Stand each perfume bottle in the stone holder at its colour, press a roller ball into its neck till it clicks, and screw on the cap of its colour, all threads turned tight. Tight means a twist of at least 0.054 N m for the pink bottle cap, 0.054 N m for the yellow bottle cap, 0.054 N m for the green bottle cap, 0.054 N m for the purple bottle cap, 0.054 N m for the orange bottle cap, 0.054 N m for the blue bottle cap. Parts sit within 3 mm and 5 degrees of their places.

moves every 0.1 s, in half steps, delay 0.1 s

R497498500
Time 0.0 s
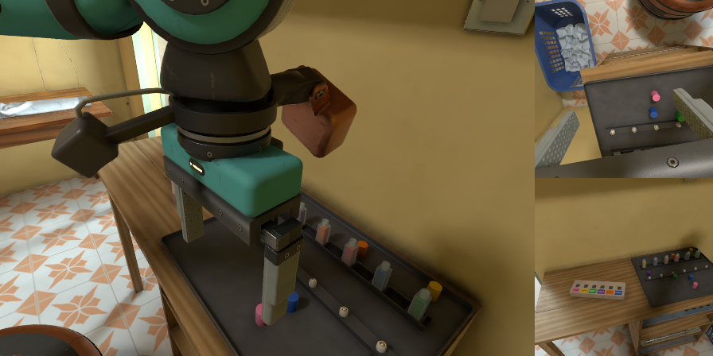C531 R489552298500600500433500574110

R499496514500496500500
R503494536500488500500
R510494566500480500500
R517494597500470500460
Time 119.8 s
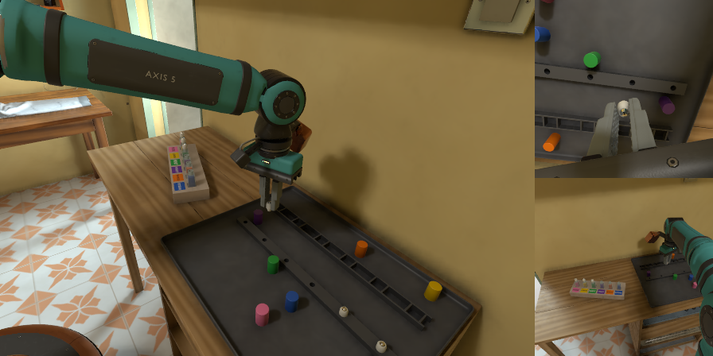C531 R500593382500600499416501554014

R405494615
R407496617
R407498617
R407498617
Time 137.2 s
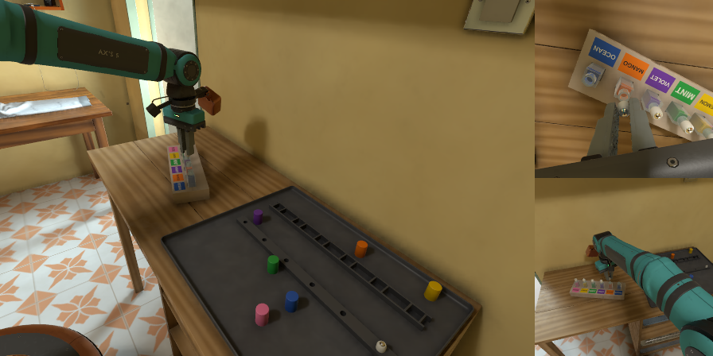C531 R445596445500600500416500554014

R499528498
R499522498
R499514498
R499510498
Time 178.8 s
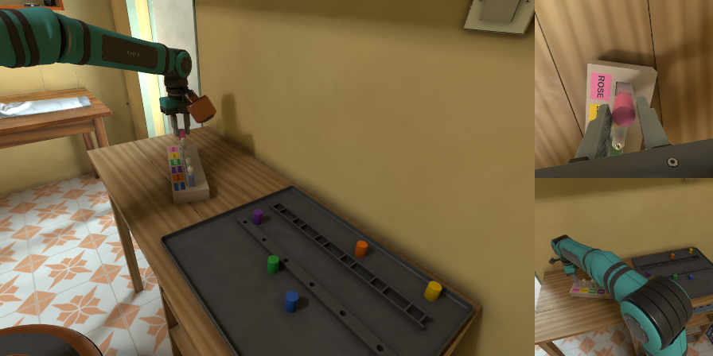C531 R430602493500600500572500570030

R500496497500354500500
R499496498500354500500
R499496498501354502500
R500496497501354502500
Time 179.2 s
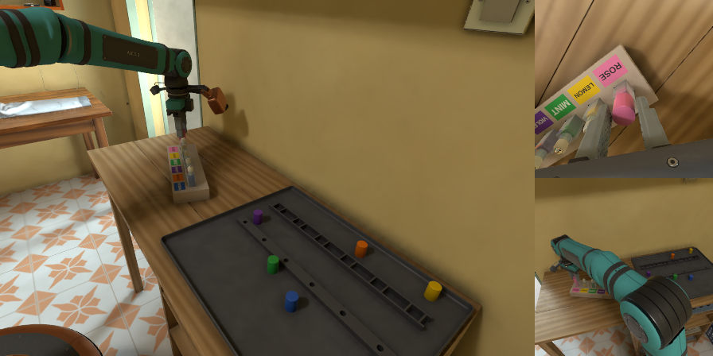C531 R430602493500600499498501600030

R500496497501354502500
R500498497503354500500
R499498496503354500500
R499498496501354502500
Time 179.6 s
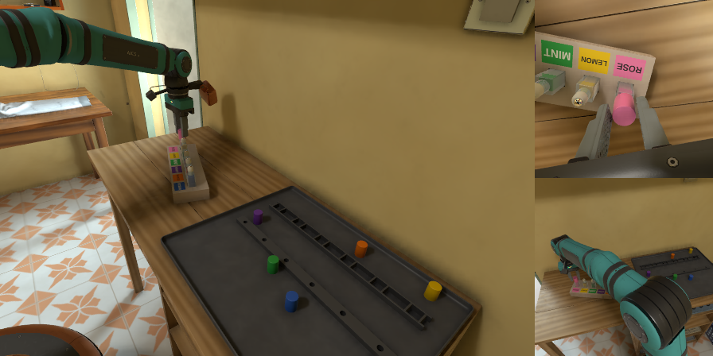C531 R430602493500600499426500567030

R500496497500354500500
R500498497500354500500
R499498498500354500500
R500496497500354500500
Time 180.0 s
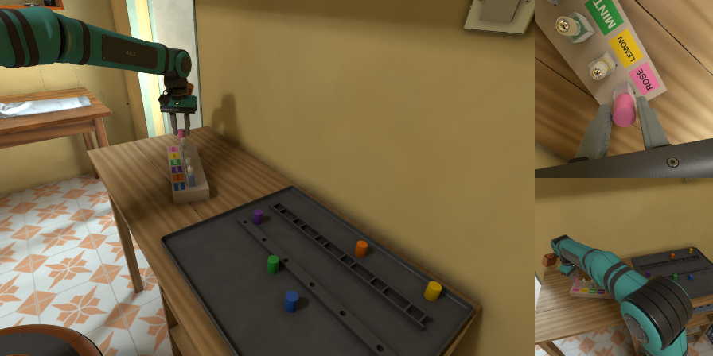C531 R430602493500600500400500492030

R500496497500354500500
R500496497498354501500
R500498497498354501500
R499498498498354501500
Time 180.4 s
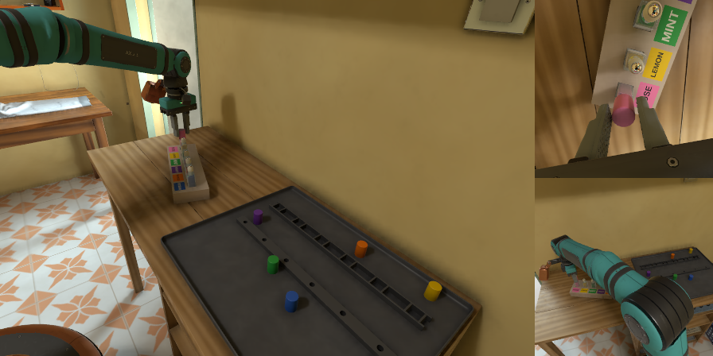C531 R430602493501600500437501422030

R500498500498354501500
R499496498500354500500
R500496497500358500500
R500496497500368500500
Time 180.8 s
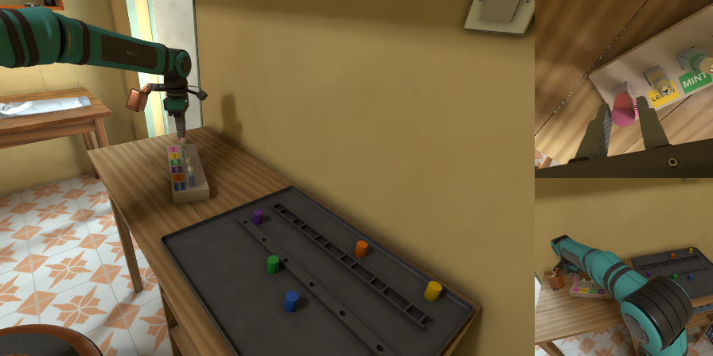C531 R429602493500600500514500401030

R500498497500390500500
R500498497498418501490
R500498497500448500500
R500496497500472500500
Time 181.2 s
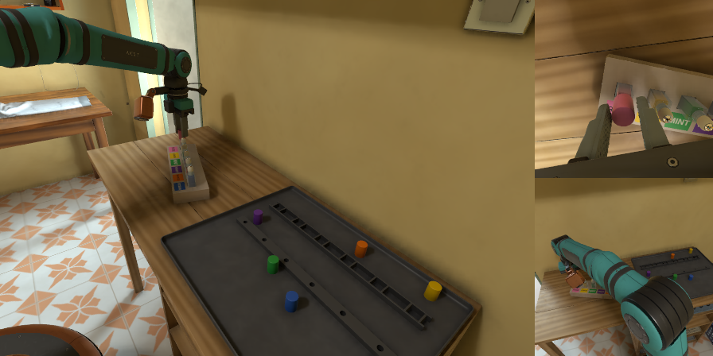C531 R430602493500600500571500430028

R499496498500488500494
hold
hold
hold
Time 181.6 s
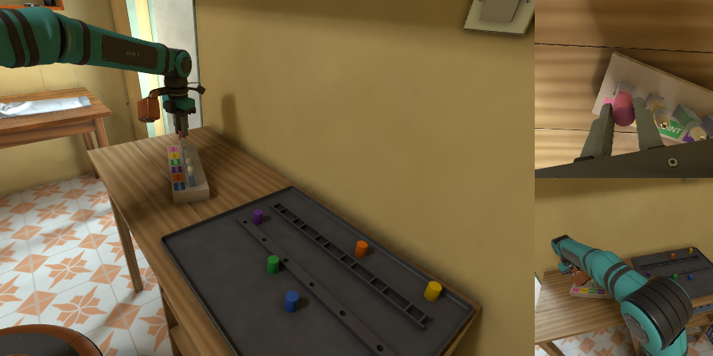C531 R429602493500600500580500440023

hold
R500496497500508500500
R500498497500546500500
R500498497500590500500
R500498497500624500500
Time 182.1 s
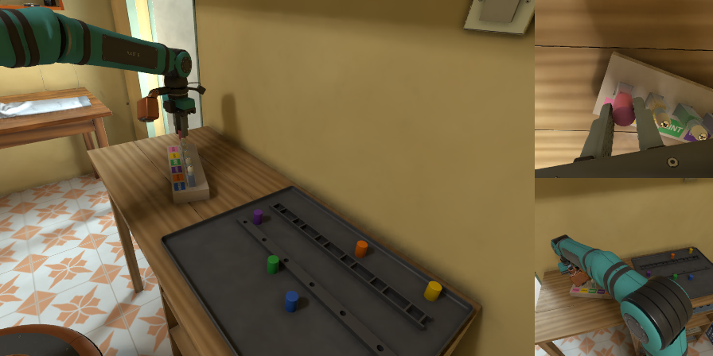C531 R429602493500600500576500435023

R500498497500640500500
R500498497500644500500
R500498497502646499500
R500498497502646499500
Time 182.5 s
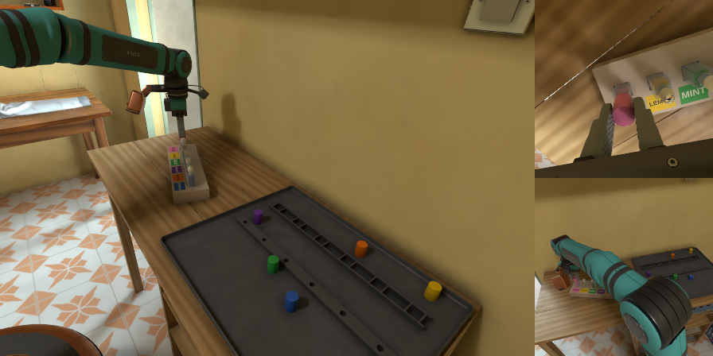C531 R429602493500600499514500401023

R500498497502646499500
R500498497502646499500
R500498497502646499500
R500498497502646499500
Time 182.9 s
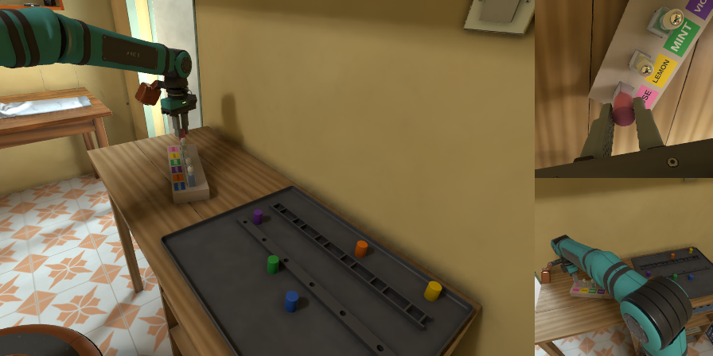C531 R429602493500600500437500422023

R500498497500646500500
R500498497499646498500
R500498497499646498500
R500498497499646498500
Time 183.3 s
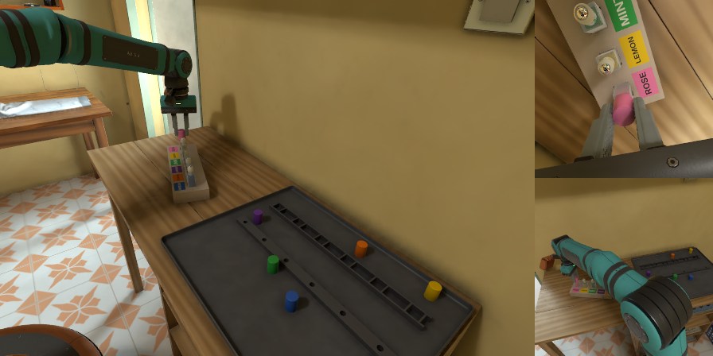C531 R429602493499600500400499492023

R500498497500646497500
R500498497500646497500
R500498497499646498500
R500498497499646498500
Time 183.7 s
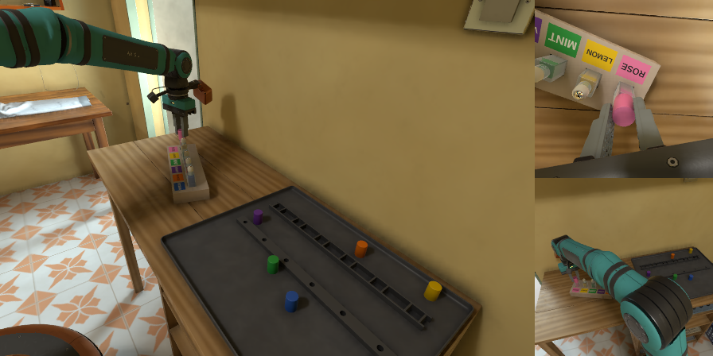C531 R429602493499600500426499567023

R500498497499646498500
R500498497499646498500
R500498497499646498500
R500498497499646498500
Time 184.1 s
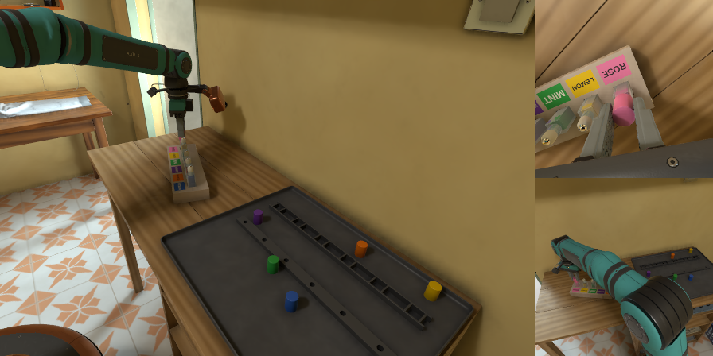C531 R429602493500600500498500600023

R500498497500646500500
R500498497500646500500
R500498497500646500500
R500498497498642501500
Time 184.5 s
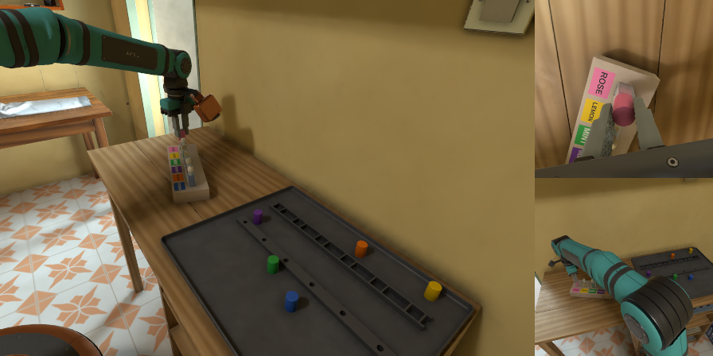C531 R429603493500600501571500570023

R500498497498632501500
R500498497500610500500
R500498497500584500510
R500498497500552500507
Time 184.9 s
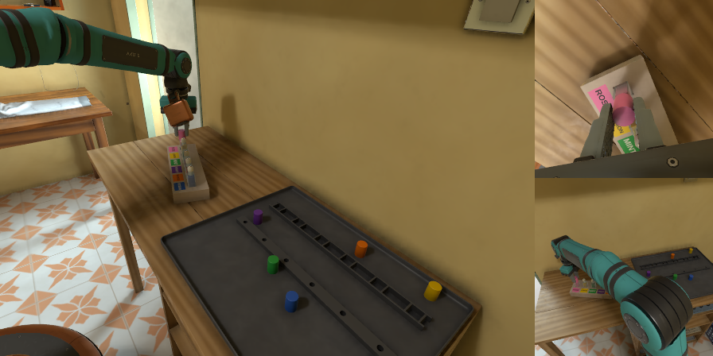C531 R429603493500600500600500503023

R500498497500528500500
hold
hold
hold
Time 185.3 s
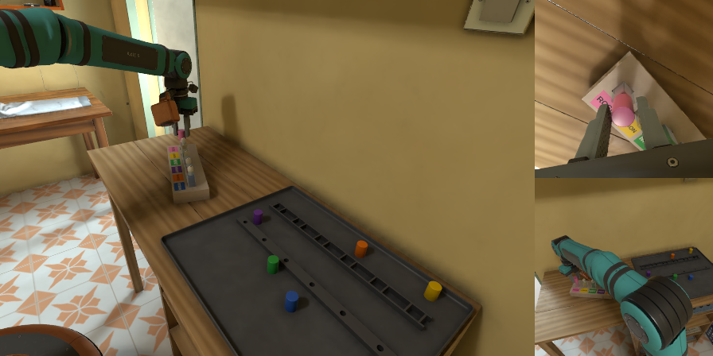C531 R430603493500600500598500479030

hold
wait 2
R500496497500454500500
R500496497500410500500
R500496497500374500500
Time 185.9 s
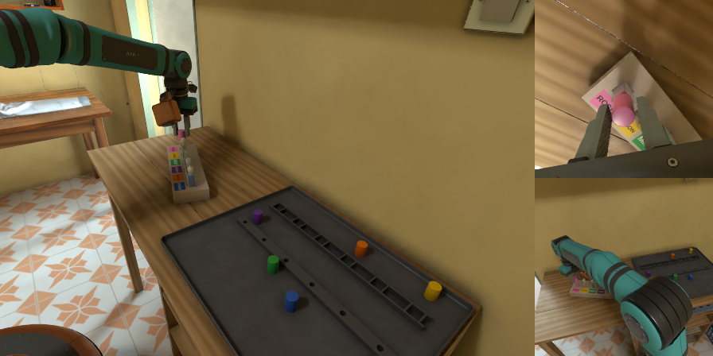C531 R430603493500600500599500490030

R499498498500360500500
R499498498500356500500
R499498498500356500500
R500496497500356500500
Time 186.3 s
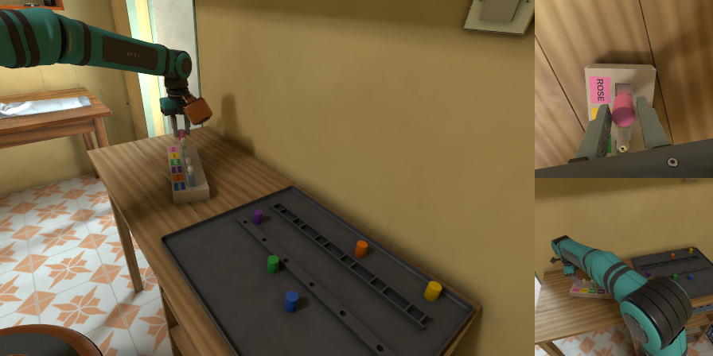C531 R430603493500600500579500562030

R500496497500356500500
R500496497502356499500
R500496497502356499500
R500496497501356502500
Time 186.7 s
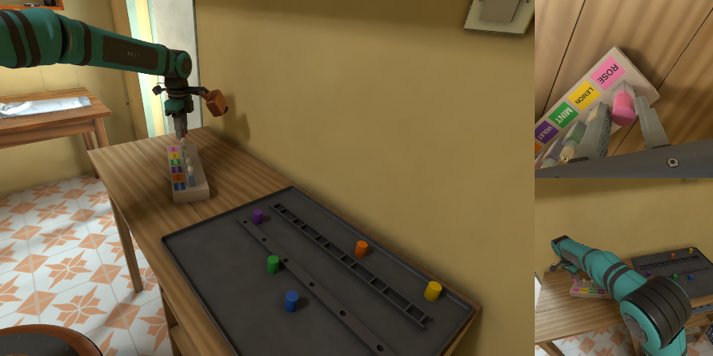C531 R430603493500600499510501599030

R500496497501356502500
R500498497501356502500
R500498497500356500500
R499498498502356499500
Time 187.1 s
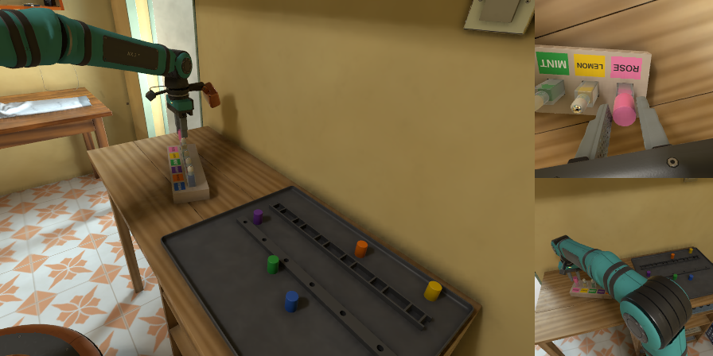C531 R430603493500600500436500577030

R499498498500360500500
R500496497501370502500
R500496497501392502500
R500496497501418502490
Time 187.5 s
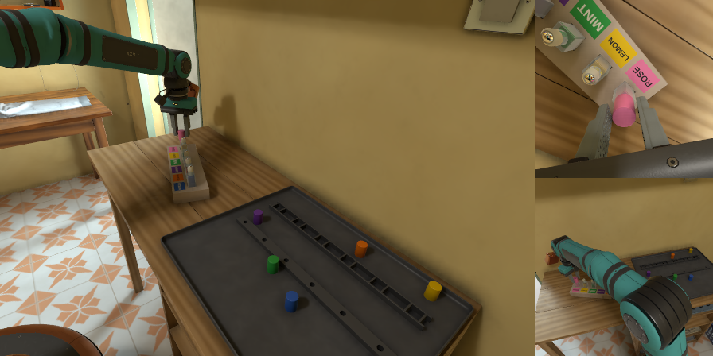C531 R430603493500600500401500511030

R500498497500448500500
hold
R500498497500490500495
hold
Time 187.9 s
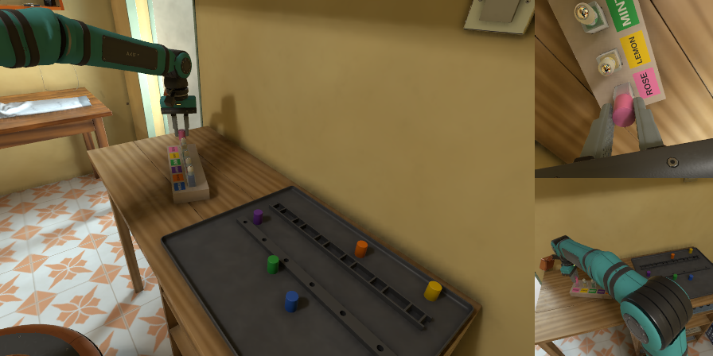C531 R430603493500600500402500481023

hold
hold
R500498497500544500500
R500498497500590500500
R499498498500626500500
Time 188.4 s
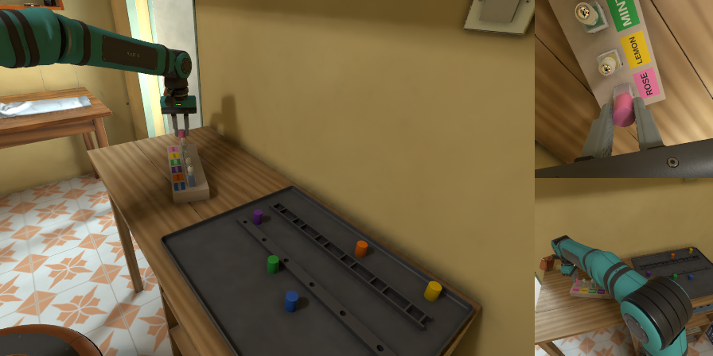C531 R430603493500600500401500484023

R499498498500638500500
R499498498500642500500
R500498497502644499500
R500498497502644499500
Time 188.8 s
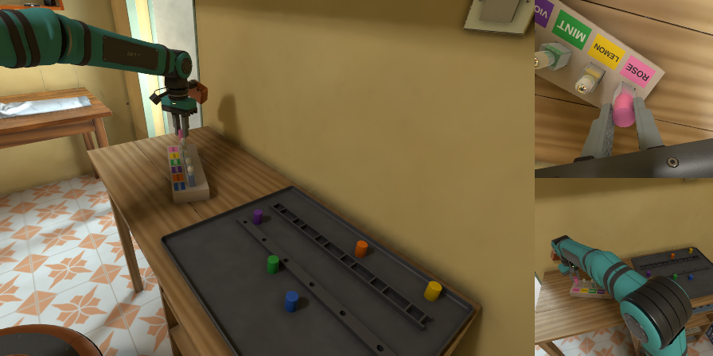C531 R430603493500600500416500554023

R500498497502644499500
R500498497499644498500
R500498497499644498500
R500498497499644498500
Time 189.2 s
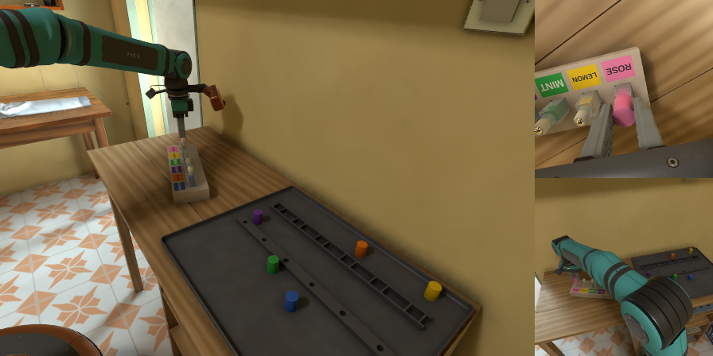C531 R429603493500600500480500598023

R500498497499644498500
R500498497500644500500
R500498497500646500500
R500498497500646500500
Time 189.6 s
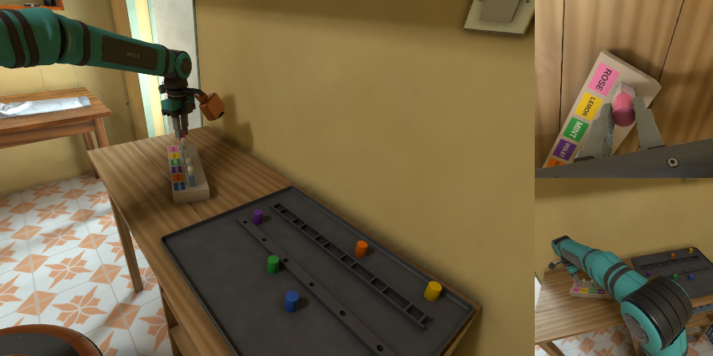C531 R430603493500600500557500582024

R499498498500640500500
R499498498500632500500
R500498500500610500500
R502498499500584500510
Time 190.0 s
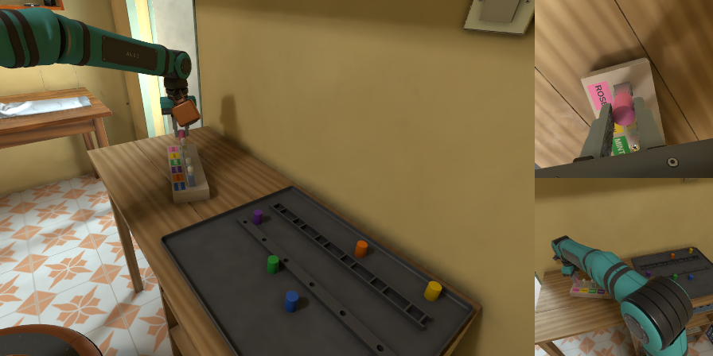C531 R429603493500600500598500519024

R502498499500554500500
hold
hold
hold
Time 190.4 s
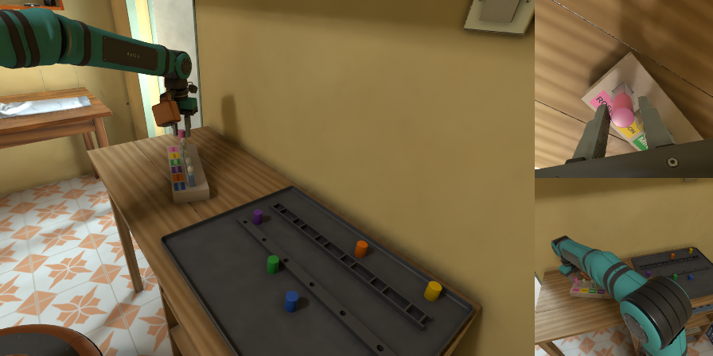C531 R430603493500600500598500481034

hold
R500492497
R500472497
R501448494500496500504
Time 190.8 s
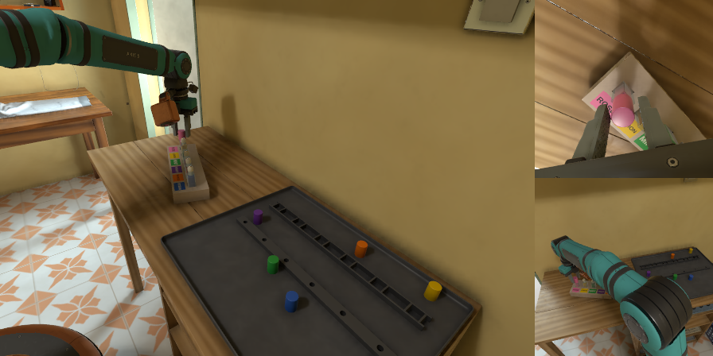C531 R430603493500600500598500480034

R509424485500478500500
R522412470500454500500
R547430441501422502500
R573456415501400502500
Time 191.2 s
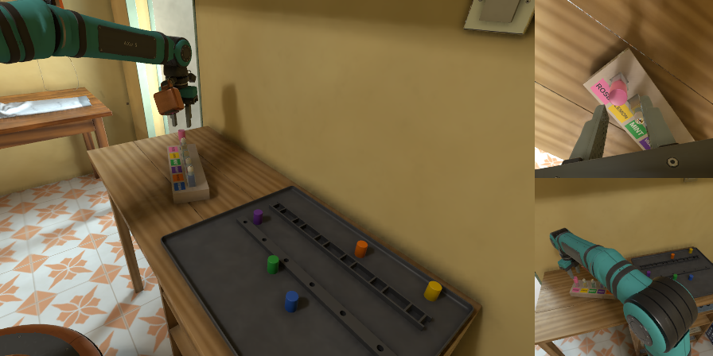C531 R431592491500600500600500494038

R589482397500390500500
R597494391500388500500
R598496389499390498500
R601498387499390498500
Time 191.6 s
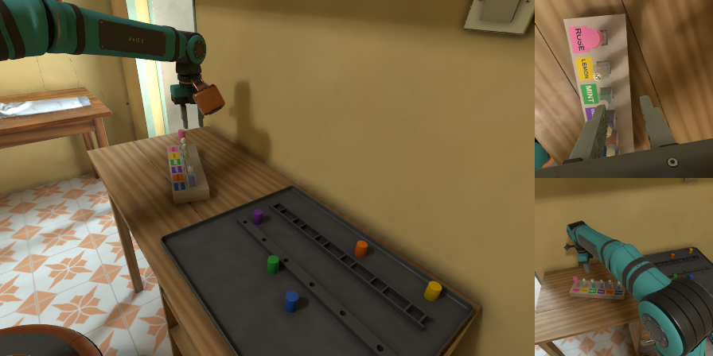C531 R445588475499600500586500551038

R601498387500392497500
R603498388502392499500
R603498388502392499500
R604498390500392500500
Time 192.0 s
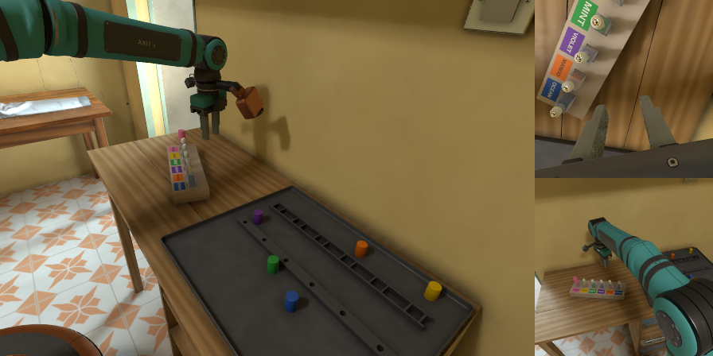C531 R462588458500600500541500591038

R602498391499392498500
R602498391499392498500
R604498393500388497500
R604498393502382499500
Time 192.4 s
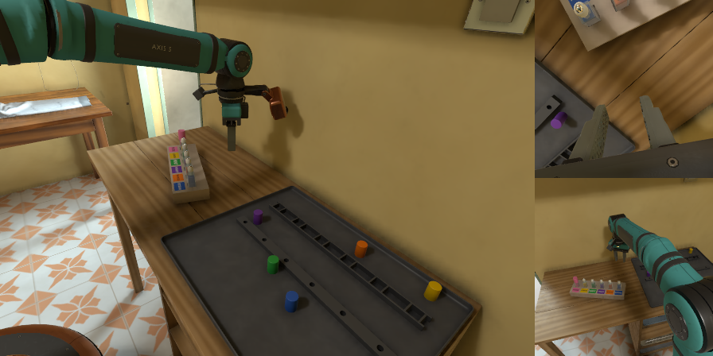C531 R479588441499600500482500598038

R605498394500376500500
R605496394500374500500
R605496394499374498500
R605496394499378498500
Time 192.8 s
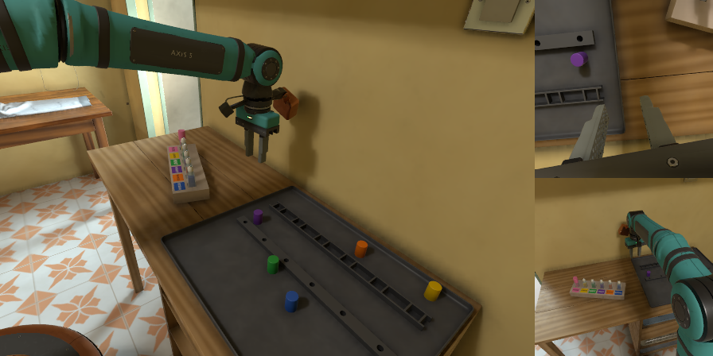C531 R496589424499600500424499565038

R606498396499396498500
R607498397500418500500
R607500397500434500500
R606496399500444500500
